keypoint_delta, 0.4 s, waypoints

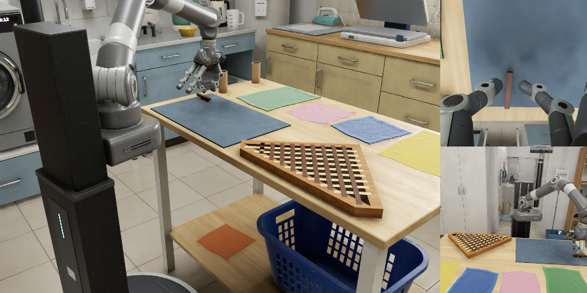R -65 539 1783, -5 100 -5, -78 -7 -63, 26, tips 0 -30 176, 30 120 161, 0 18 179, -30 125 157. Base. Camera 612, -1 42 91, 100 2 0

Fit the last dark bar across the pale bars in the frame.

R497515512493500495506501508t500509499i500504496m500498498r500499501 B500500500
